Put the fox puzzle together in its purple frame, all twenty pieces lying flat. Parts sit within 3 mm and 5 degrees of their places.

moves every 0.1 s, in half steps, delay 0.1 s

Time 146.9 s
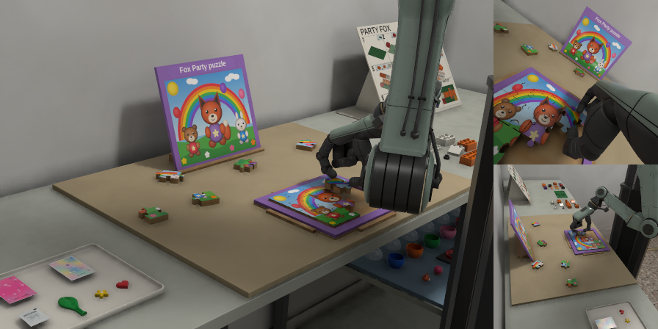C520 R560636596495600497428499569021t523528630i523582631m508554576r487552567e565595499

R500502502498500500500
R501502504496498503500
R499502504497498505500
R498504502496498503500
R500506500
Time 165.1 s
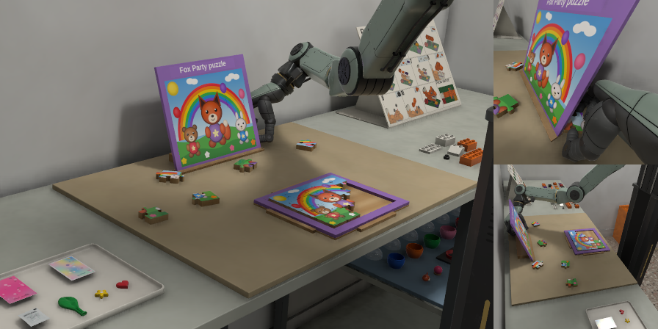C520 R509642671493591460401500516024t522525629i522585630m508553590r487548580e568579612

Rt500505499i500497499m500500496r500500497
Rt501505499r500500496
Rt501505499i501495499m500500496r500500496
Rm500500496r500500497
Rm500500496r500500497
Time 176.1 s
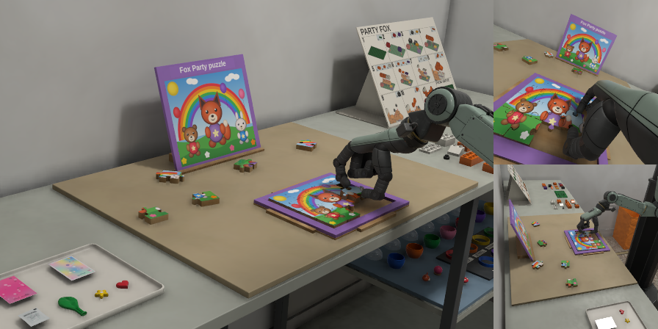C520 R565638587477597490437493577021t522528630i523583630m508554576r487552567e647601501

R499504504488500500500
R500504502488500500500
R500502502490500500500
hold
hold
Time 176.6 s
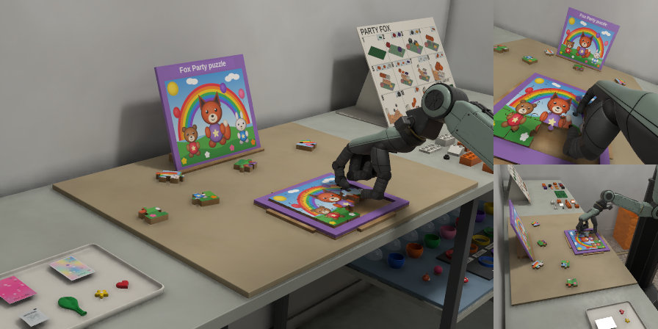C520 R565638587477595481437500577021t522528630i523583630m508554576r487552567e644602505

hold
R500502500498500500500
R502504500
hold
hold
hold
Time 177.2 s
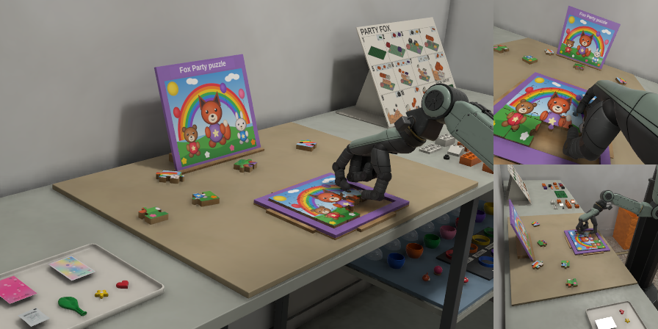C520 R565639587477595480437501577021t522528630i523583630m508554576r487552567e644602505

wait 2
Rt500503499i501497499
Rt500499500i500499500
Ri500501500
Rt500499500
Rt500498500i499503500m500499502r500499502
Rt500495500i499506500m500499507r500497507
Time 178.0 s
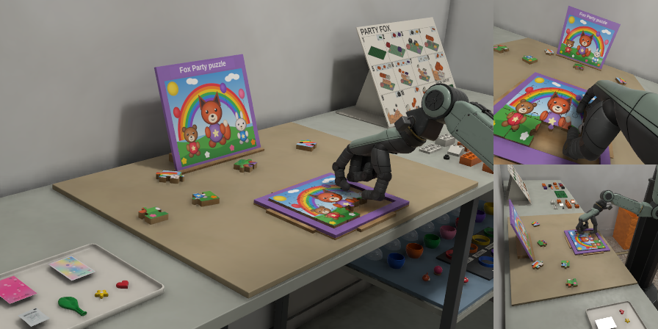C520 R565639587477595480437501577022t522527629i523584630m508554576r487552567e644602505

Ri499506500m500498509r500497509
Rm500499508r500498508
Rm500500506r500499505
Rm500501504r500500503
Rr500500502
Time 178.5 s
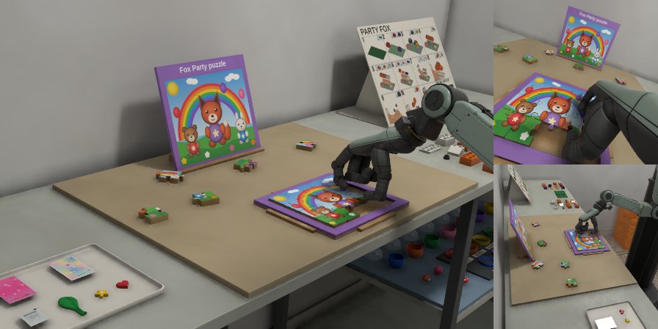C520 R565639587477595480437501577029t522523629i522590630m508552587r487548577e644602505

Rm500500502
Rr500500501
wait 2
R498482513502504500500
R495464531504512497500
R488462561506524491500
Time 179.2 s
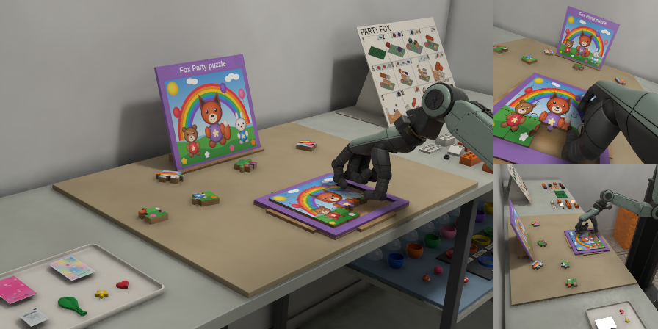C520 R565637588477595481438501578029t522523629i522590630m508552590r487548580e643602506

R483472588509534484500
R480484605509540482500
R479492611509544482500
R477496614509544480500
R477498614508544478500
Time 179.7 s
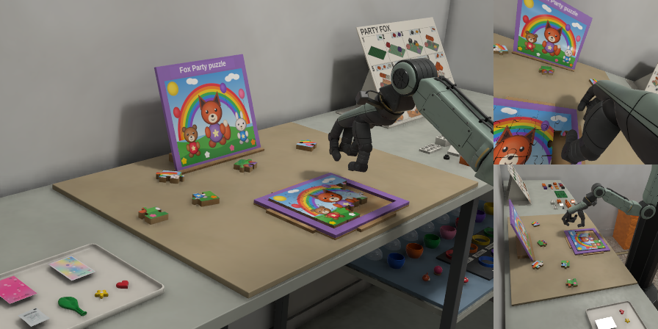C520 R561631613485599493466501594030t522523629i522590630m508552590r487548580e632603524

R479500609506542479500
R480500605504540479500
R482498595503536481500
R484500584501532484500
R485502578501530484500
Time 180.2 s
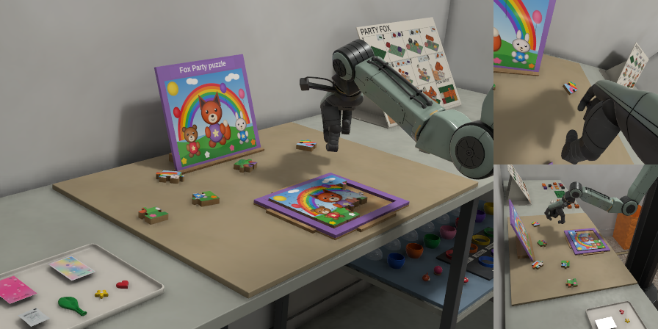C520 R557631643503600499504501600030t522523629i522590630m508552590r487548580e611595549

R487502567502526486500
R490506557500522490500
R491508550498520490500
R491506550498518490500
R492512544499516492500
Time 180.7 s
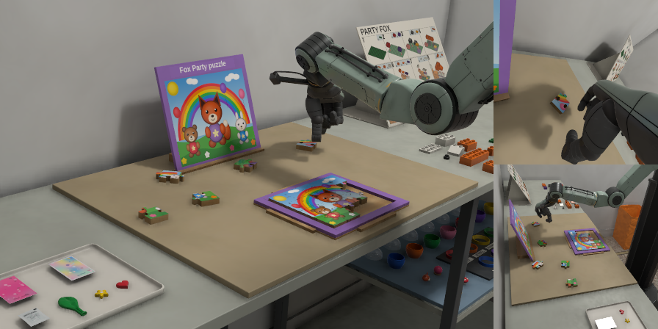C520 R554632661515599495529501596030t522523629i522590630m508552590r487548580e596581567

R494522538499514494500
R496522525501510496500
R498510513502504498500
hold
hold
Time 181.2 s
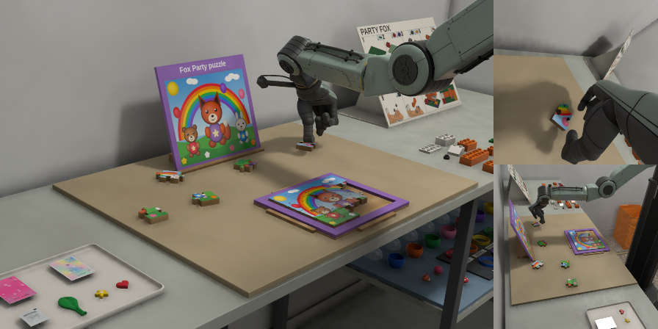C520 R553636669519598492539500592030t522523629i522590630m508552590r487548580e588568578

hold
R494512501
R489522504
R490522504
R494518503
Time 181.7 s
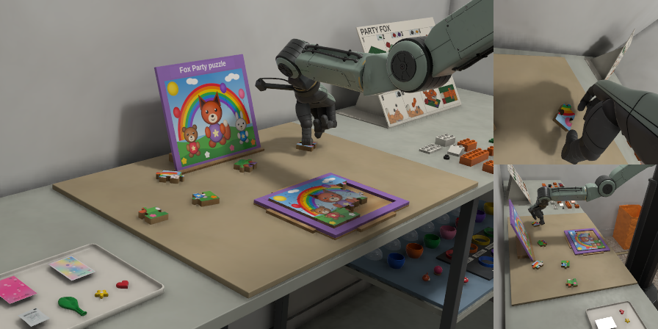C520 R552639670519598492539500592030t522523629i522590630m508552590r487548580e586566579

R498512500
hold
hold
Rt499501499i500498500
Rt500504499i501495500
hold
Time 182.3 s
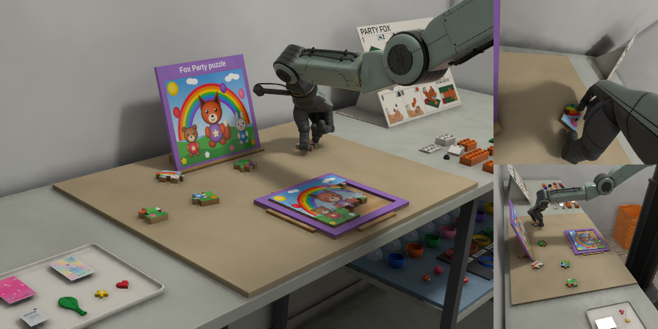C520 R551641670519598492539500592029t522523629i522590630m508552590r487548580e585564580

Ri501495500
Rt500504500i500495500
Ri500495500
Rt500502500i500495500
Rt501502499i501497499m500500499r500500499
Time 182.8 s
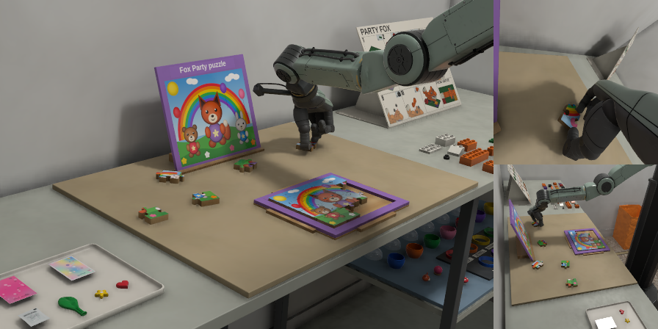C520 R551641670519598492539500592021t522527629i523582631m508552590r487548580e585564580

Rt501507498i501493497m500500496r500500496
Rt501511496i502490495
R500498500m500500496r500500496
R500488500t501512496i502487495m500500496r500500497
R500476500500498500500m500500496r500500497
R501472492500490500500m500500496r500501497
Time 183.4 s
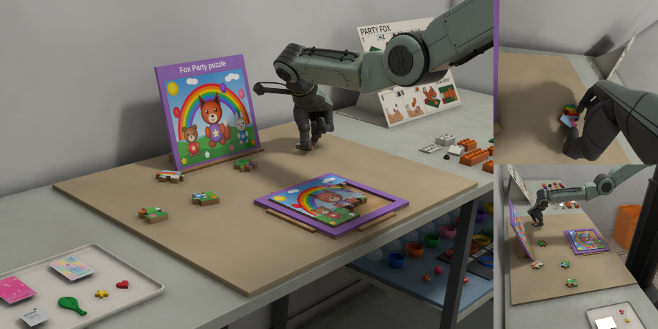C520 R551641670519598492539500592020t522528629i523582631m508552585r487549575e586565580

R503474483500482500500
R502476479500476500500m500500496r500501497
R503480473500470500500
R506486466500464500500m500501497r500501497
R506490462500458500500
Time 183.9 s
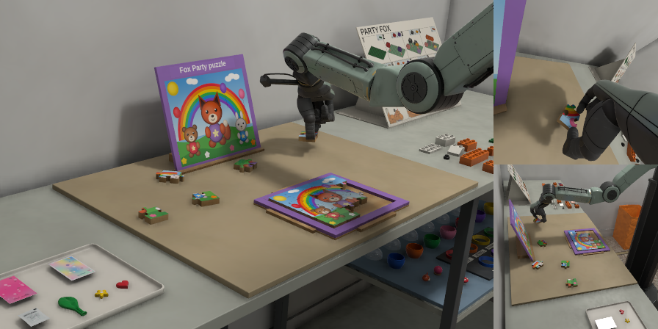C520 R551633666520598496521499598020t523528630i523582631m508552578r487550570e593577571

R507492458500452500500
R508496452498446502500m500501499r500501499
R509498450498440502500
R509498450498440500500
R509500448498440500500
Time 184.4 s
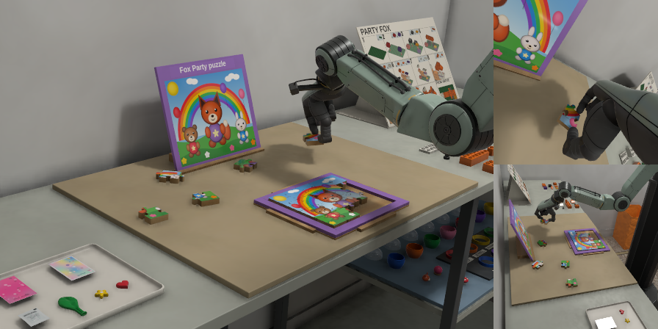C520 R553631654519598506473499596021t523528630i523582631m508554576r487551567e607591556

R509502448498440502500
R509502450498440502500
R509500450498440502500
R509500450498440500500
R509502450498440500500
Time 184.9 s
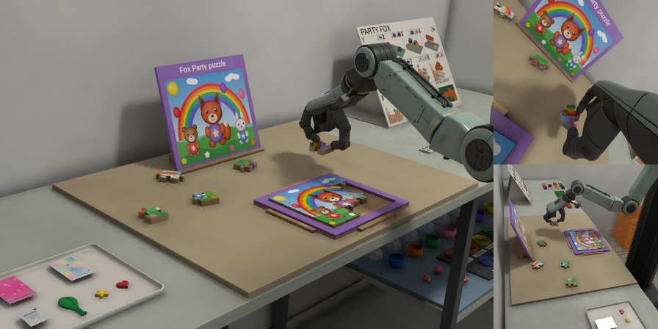C520 R555631640512598516425499566021t523528630i523582631m508554576r487552567e619598545

R510502452496440501500
R510502452496440501500
R510500452496440501500
R510502452496440501500
R510502452496440501500
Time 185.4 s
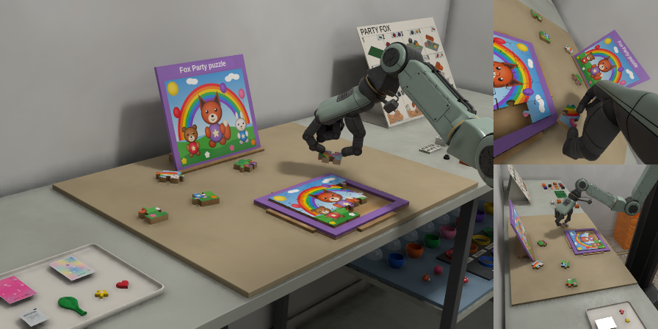C520 R558631626502598520401500514021t523528630i523582631m508554576r487552567e624599542

R510502452496440499500
R510504452496440499500
R510506452496440499500
R508506454496442499500
R507508456496446499500
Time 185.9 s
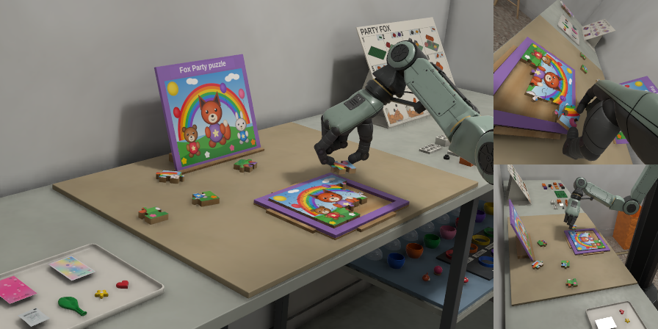C520 R560631612492598517409500457021t523528630i523582631m508554576r487552567e624598545

R506514466498458498500
R504522477498472498500
R502518487498484498500
hold
R500500500498500500500
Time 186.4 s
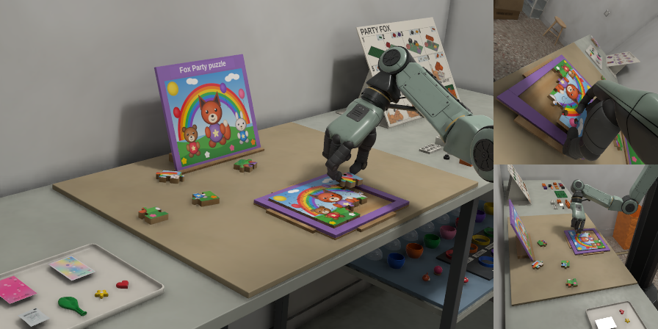C520 R561635604487598513429500430021t523528630i523582631m508554576r487552567e623598547

hold
hold
R500502500497500496500
R500504500497498494500
R498502500497498494500
